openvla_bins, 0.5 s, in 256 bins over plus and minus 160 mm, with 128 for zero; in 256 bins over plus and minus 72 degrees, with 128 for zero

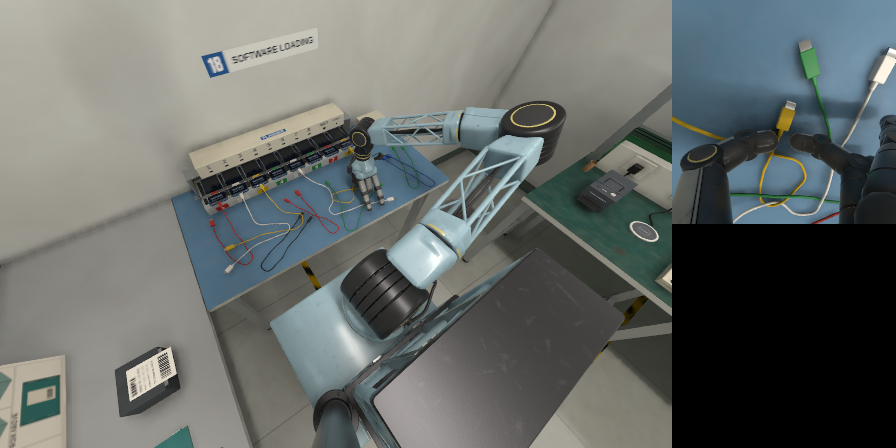R 109 -156 1069, 3 59 81, 47 71 -53, 14, tips 0 -20 158, 30 122 159, 0 18 160, -30 120 161. Base. Camera 1631, 0 -53 -85

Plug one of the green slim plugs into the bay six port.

130 119 117 128 128 128 26 128 128 128 128 128 128 128 127 128 128 129 128 128 128 128
